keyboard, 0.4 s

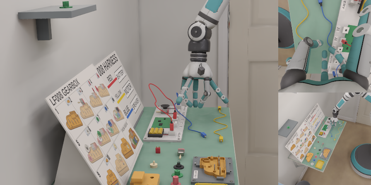R 187 445 1586, -8 98 -19, -58 11 81, 24, tips 0 -20 146, 113 -37 129, 11 16 147, -12 16 147, -111 -36 131. Camera 521, -1 24 97, 100 4 0

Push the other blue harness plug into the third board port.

> d2 f3 s64 k17 e13 l14
